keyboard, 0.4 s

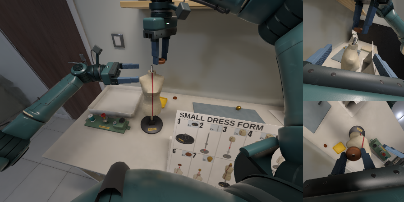R 32 131 386, 2 100 0, -69 2 -72, 38. L -63 184 389, 100 1 8, 8 0 -100, 110. Base. Head -16 41. Camera 547, 0 66 75, 100 0 0

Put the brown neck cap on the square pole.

R> a11 f3 w3 x38
